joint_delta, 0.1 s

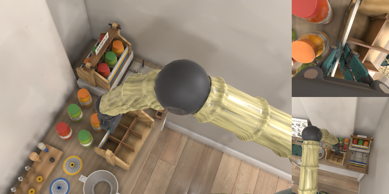R joints 119 -13 -4 93 22 -26 81, 777 -140 854, 1 0 -100, -100 2 -1, 11. Torso joints 741. Camera 497 171 2003, 17 -40 -90, -89 -46 4

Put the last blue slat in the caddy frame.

R510500501506500496500509
